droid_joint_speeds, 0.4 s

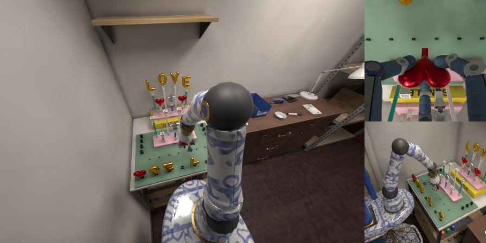R joints 0 15 2 130 -1 24 -57, 448 8 172, 19 0 -98, 50 86 10, 31, tips 0 -24 145, 21 12 145, -20 11 146. Torso joints 587. Base. Head -14 45. Camera 19 132 814, 68 -17 -71, -24 -97 0

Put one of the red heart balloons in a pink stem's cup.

[0.20, 0.23, 0.01, -0.72, 0.04, 0.44, -0.23, 0.89, 0.000, 0.000, 0.000, -0.005, -0.002, -0.001, 0.005, -0.005, -0.003, 0.000, 0.000, 0.000, 0.000, 0.00, 0.00]
